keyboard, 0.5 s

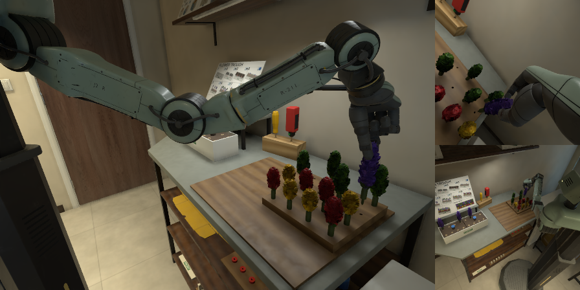R 348 227 505, 14 98 -15, 74 0 67, 15, tips 20 31 148, 21 79 150, 8 52 81, -13 49 73. Base. Camera 446, -3 35 93, 100 8 0

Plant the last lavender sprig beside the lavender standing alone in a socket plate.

> a20 r122 w33 q1 l1 x15 middle 0 1 -4 ring 0 1 -3
